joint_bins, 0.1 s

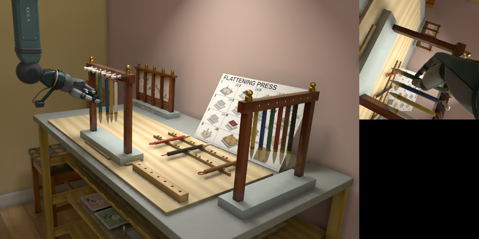R joints -12 54 126 -70 -72, 597 83 193, 79 -42 -45, 48 87 3, 1, tips 15 35 124, 16 57 125, 7 45 62. Torso joints 782. Base. Camera 382 -1058 462, 40 87 -28, 91 -40 5

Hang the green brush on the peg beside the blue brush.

128 128 127 129 128 1 128 128 128 128 128 128 128 128 128 128 128 128 128
